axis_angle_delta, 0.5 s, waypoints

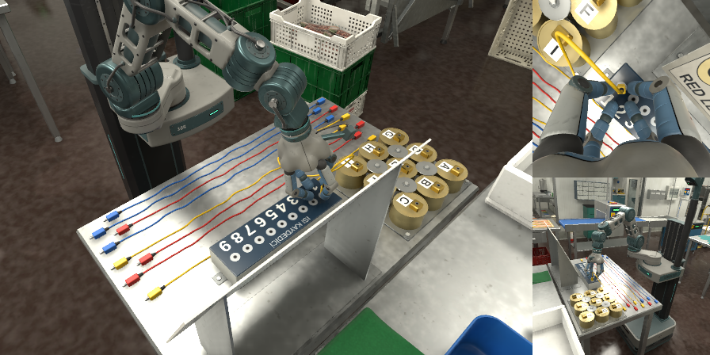R 616 56 72, 21 21 -96, 2 -98 -21, 28, tips 0 -27 157, 26 0 158, 0 21 157, -21 0 156. Base. Camera 1009 -427 717, -53 46 -71, 66 75 -1

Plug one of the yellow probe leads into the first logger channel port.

position: 0.0 0.0 1.2; gripper: 3.1; thumb: 0.0 0.1 0.1; index: 0.0 0.0 0.0; middle: 0.0 0.4 0.1; ring: -0.4 0.0 0.1
base: 0.0 0.0 0.0
